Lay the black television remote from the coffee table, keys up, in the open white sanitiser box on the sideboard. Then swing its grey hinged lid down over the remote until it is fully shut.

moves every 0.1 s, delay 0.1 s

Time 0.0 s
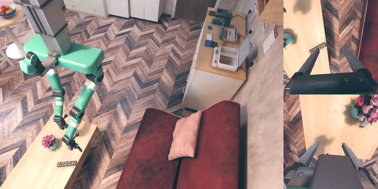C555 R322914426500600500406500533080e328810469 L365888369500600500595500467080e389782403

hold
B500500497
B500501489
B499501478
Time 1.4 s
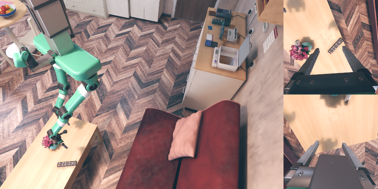C555 R313914450500600500426500567080e335810488 L331888381500600500575500433080e366782403

B498504417
B499504420
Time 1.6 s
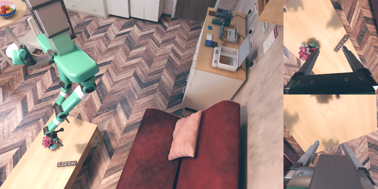C555 R312914458500600500434500575080e338810493 L321888388500600500566500425080e359782405

B499504426
B499504432
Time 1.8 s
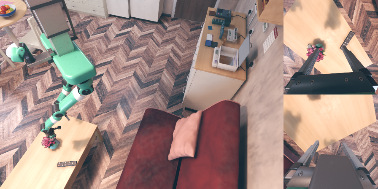C555 R312914465500600500443500582080e342810497 L313888395500600500557500418080e353782408

B498503440
B499502449
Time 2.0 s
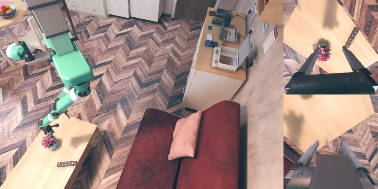C555 R313914472500600500452500588080e346810500 L307888401500600500549500413080e348782410

B499502459
B499502470
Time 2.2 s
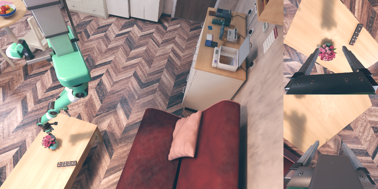C555 R314914477500600500459500591080e349810503 L303888407500600500542500409080e344782413

B499501481
hold
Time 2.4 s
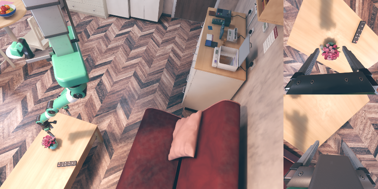C555 R315914480500600500463500593080e351810504 L300888411500600500537500407080e342782415

hold
hold
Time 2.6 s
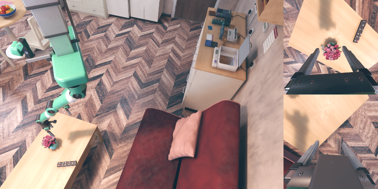C555 R316914481500600500464500593080e352810504 L300888412500600500536500407080e341782415

hold
hold
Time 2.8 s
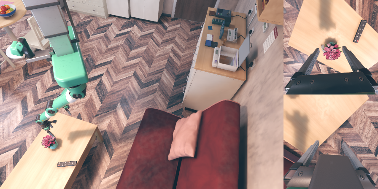C555 R315914480500600500464500593080e352810504 L300888412500600500536500407080e341782415

L499500498499501501500
R500500500499500501500 L492501485496503504500
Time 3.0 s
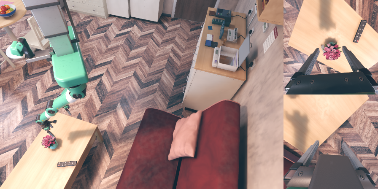C555 R315914480500600500464500593080e352810504 L300888412500600500536500407080e341782415

R500500500498500503500 L484502469493507509500
R501501501497500505500 L474501448487512514500
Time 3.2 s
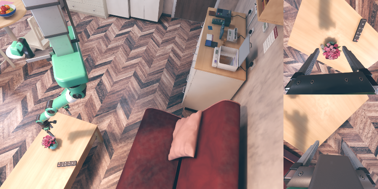C555 R315914480500600500464500593080e352810504 L299888410498600498535499406080e341782415

R502501501496500506500 L468499433483516518500
R502500501496500507500 L468496432481516518500e524524485
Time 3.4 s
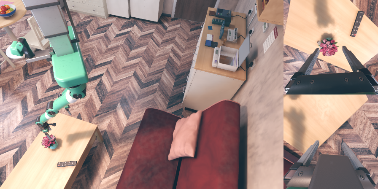C555 R315914481497600498464501593080e353810505 L295889402491599493529496405080e342783413

R502499501496500506500 L472493439482515516500e527527488
R502499501496500506500 L478491447483514513500e524523491
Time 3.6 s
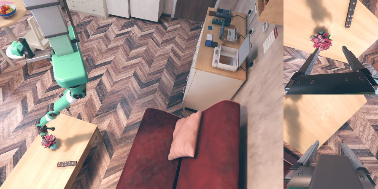C555 R316914481494600496464502593080e356811507 L290888392480597485522489403080e344784410

R502498501496500506500 L480489450483513512500e516514490
R502496502495500508500 L478484441478516513500
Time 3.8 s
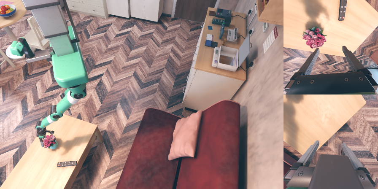C555 R316914481491599494464502593080e358811509 L287887384473594478516482403080e348789408

R503493502494500510500 L477477432473520515500
R505490503493500511500 L479470426469523515500
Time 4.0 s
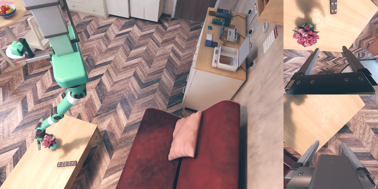C555 R316913481487599491464503593080e361811510 L283884376465589471510473404080e350790407

R505487503492500512500 L482464426466525514500
R505483503491500513500 L487460431464525512500
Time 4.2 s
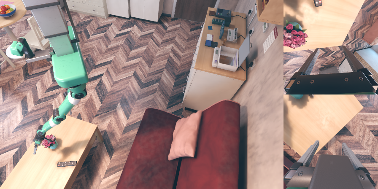C555 R317912482481598488464505593080e366811513 L280880364454581463501459409080e353792404

R505480504491500513500 L491457437462525510500
R506476504491500513500 L497455446461525508500
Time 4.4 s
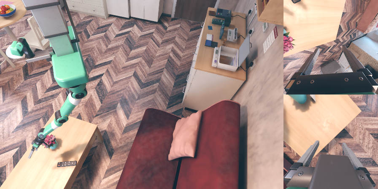C555 R318909482475595484463506593080e371811517 L278874354444570456493443418080e357794402

R506473504491500513500 L501454453460525505500
R506471504492500513500 L506456461460524503500
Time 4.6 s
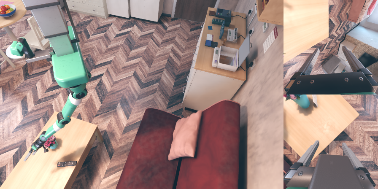C555 R319905483467592478463509592080e379810522 L277866344433555450484424437080e363798399

R506470504492500513500 L510456468460523501500
R505469504493500512500 L514459476460523499500
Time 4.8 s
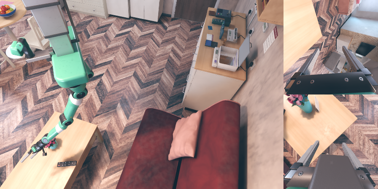C555 R320902483463589475462510592080e382809524 L277861339428547449479415451080e365799399

R505469504493500512500 L517462483460523497500
R505468504493500511500 L520467490461523495500
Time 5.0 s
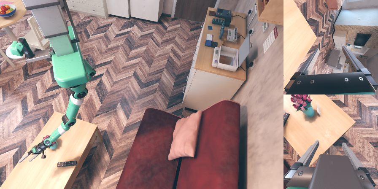C555 R320897484457586472462511592080e386807527 L279855336422537449474407473080e369801398

R505468503493500510500 L522471495461522493500
R505468503493500509500 L525477501461522491500
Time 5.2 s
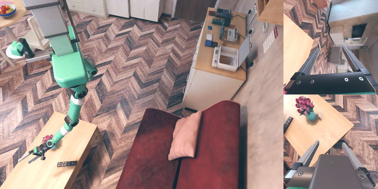C555 R321892484453582469461512591080e390805530 L282850334417529452470405495080e374803398

R504468503494500509500 L527482506461522489500
R504468503494500509500 L529488511462522488500
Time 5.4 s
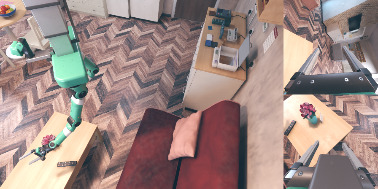C555 R322887485449579466460513591080e394803532 L286847334413523456466408518080e378805398

R504468503495500509500 L532494515462522486500
R504468503495500509500 L534500518463522484500
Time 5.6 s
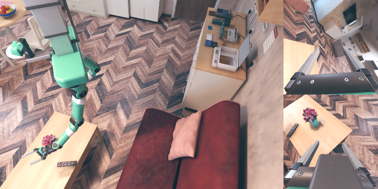C555 R323883485445576464460514590080e398801533 L290845335410521462464416540080e382806400

R503467503495500508500 L537506520464522483500
R503468502495500508500 L541513523466522481500
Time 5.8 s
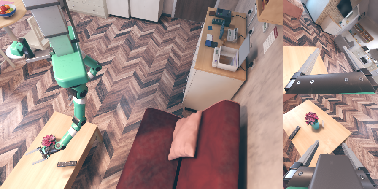C555 R323878486442572462459514590080e401799535 L295845338408522468463429560080e386808401

R503469502495500507500 L545519525467523479500
R503471502495500507500 L549525527469523477500
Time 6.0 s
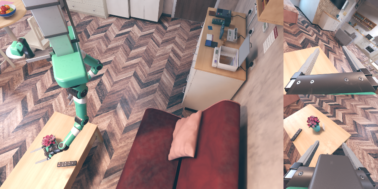C555 R324873486439569460458515590080e403796537 L301847341407526475464444575080e390809404

R503474502496500506500 L553529528470524475500
R502477502496500505500 L559533529472524474500
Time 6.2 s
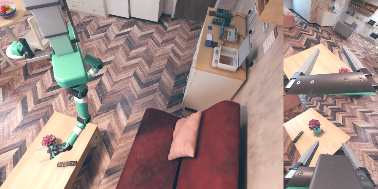C555 R324869486437566459458516589080e406794539 L309850345408533481469462587080e393810406

R502480501497500505500 L562535530475523473500
R501484501497500504500 L559533527480521475500
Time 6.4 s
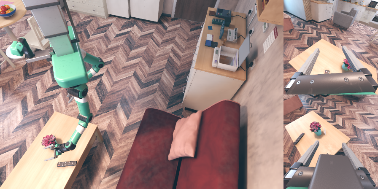C555 R324865486435563458458516589080e407793540 L317855350411543486476480595080e396811410

R501488501 L550528523485517479500
R501492501 L534519515491511486500
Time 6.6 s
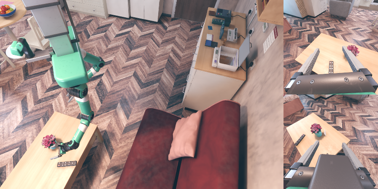C555 R325863487434561457457517589080e408791541 L326860354416553490485493599080e399811414

R500495500499500501500 L519510508496506492500
hold
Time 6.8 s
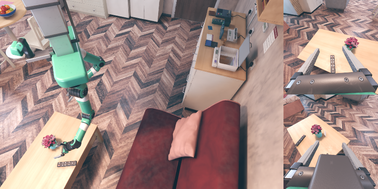C555 R325861487433561457457517589080e409790541 L332863356419559493490499600080e400811416

hold
hold
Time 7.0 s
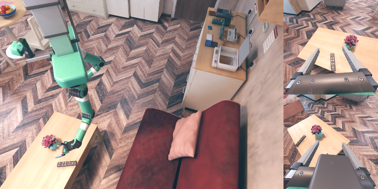C555 R325861487433560456457517589080e409790541 L333864357421560493492500600080e400811417

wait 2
R500502500 L500502500
R500506500e500506500 L500506500e500506500
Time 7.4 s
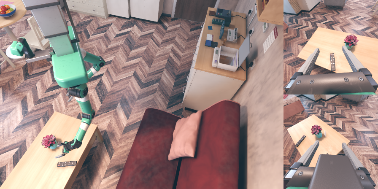C555 R325861487433560456457517589080e409790542 L333864357421561494492500600080e400811417

R500512500e500512500 L500512500e500512500
R500518500e500519501 L500518500e500519501
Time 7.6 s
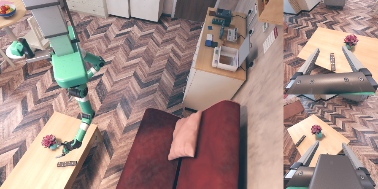C555 R325862487433560456457517589080e409790541 L333864357421561494492500600080e400811416

R500524500e500524501 L500524500e500524501
R500529500e499528500 L500529500e500527500
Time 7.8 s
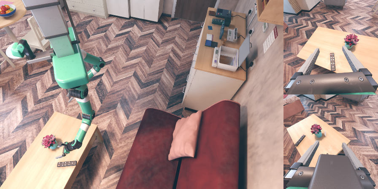C555 R325865487433560456457517589080e409793541 L333867357421561494492500600080e400814416

R500534500e498531499 L500535500e500529499
R500535500e498532499 L500535500e500530499
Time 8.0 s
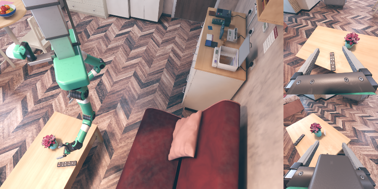C555 R325869487433560456457517589080e409797542 L333872357421561494492500600080e400818416

R500534500e499532499 L500535500e500530499
R500532500e499531499 L500532500e500530500
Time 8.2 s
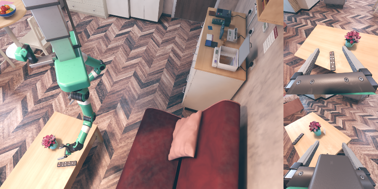C555 R325876487433560456457517589080e409804541 L333878357421560494492500600080e400824416

R500530500e500530500 L500530500e500530500
R500530500e500530500 L500529500e500530501
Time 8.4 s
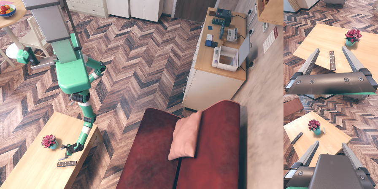C555 R325880487433560456457517589080e409809541 L333883357421560494492500600080e400829416

R500530500e500530500 L500530500e500530500
R500530500e500530500 L500530500e500530500
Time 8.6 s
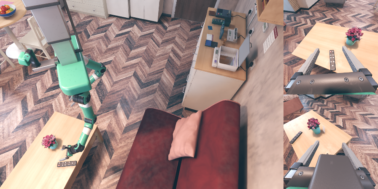C555 R325884487433560456457517589080e409811541 L333886357421560494492500600080e400831416

R500530500e500530500 L500531500e500530500
R500530500e500530500 L500529500e500530500
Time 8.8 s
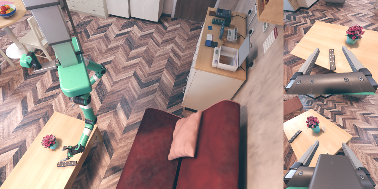C555 R325888487433560456457517589080e408815541 L333891357421560494492500600080e400836416

R500529500e501530500 L500529500e500530501
R500530500e500530500 L500530500e500530500
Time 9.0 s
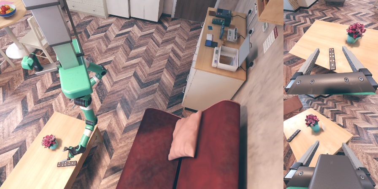C555 R325894487433560456457517589080e408822541 L333896357421560494492500600080e400842416

R500529500e500530500 L500530500e500530500
R500531500e500530500 L500531500e500530500
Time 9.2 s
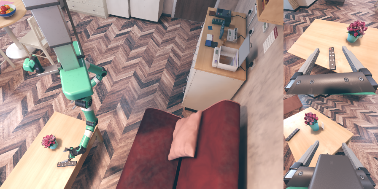C555 R325897487433560456457517589080e409824541 L333900357421561494492500600080e400845416

R500529500e500530500 L500529500e500530500
R500530500e500530500 L500530500e500530500
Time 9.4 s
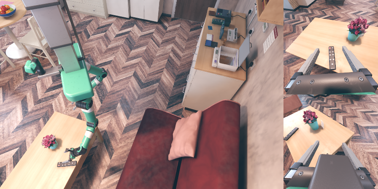C555 R325902487433560456457517589080e409829541 L333904357421560494492500600080e400849416

R500530500e500530500 L500530500e500530500
R500531501e500530500 L500530500e500530500
